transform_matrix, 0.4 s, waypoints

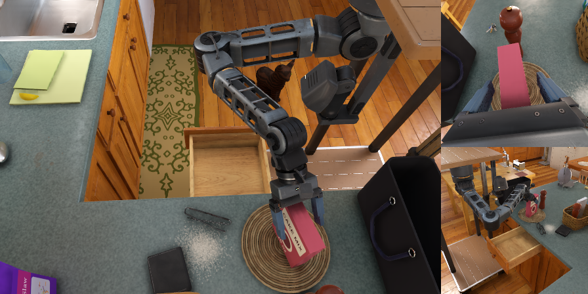R 523 473 1062, -19 67 -72, 96 28 0, 90. Camera 745 677 1765, -6 -52 -85, -100 6 3
matrix: -0.201 0.961 -0.191 0.523 0.692 0.277 0.666 0.473 0.693 0.001 -0.721 1.062; gripper: 0.090

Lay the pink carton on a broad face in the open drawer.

matrix: -0.205 0.963 -0.174 0.525 0.731 0.269 0.628 0.469 0.651 0.001 -0.759 1.075; gripper: 0.094
